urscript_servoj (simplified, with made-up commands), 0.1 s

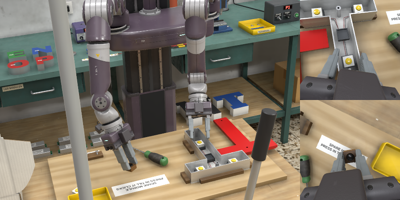R joints 19 74 1 88 -94 -20 41, 541 -278 986, 35 24 -91, 59 -81 1, 27. L joints -29 51 67 72 9 -50 2, 402 26 940, 61 -21 -77, -33 -94 -1, 48. Torso joints 965. Base. Camera 1752 -547 1854, -85 25 -46, 30 95 -5
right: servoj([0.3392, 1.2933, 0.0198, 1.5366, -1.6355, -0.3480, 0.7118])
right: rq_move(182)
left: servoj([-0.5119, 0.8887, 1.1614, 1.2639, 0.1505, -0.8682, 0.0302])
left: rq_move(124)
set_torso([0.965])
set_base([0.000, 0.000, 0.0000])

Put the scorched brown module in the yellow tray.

right: servoj([0.4351, 1.3484, -0.0236, 1.4648, -1.6806, -0.3450, 0.8454])
right: rq_move(255)
left: servoj([-0.5038, 0.9012, 1.1581, 1.2527, 0.1317, -0.8609, 0.0429])
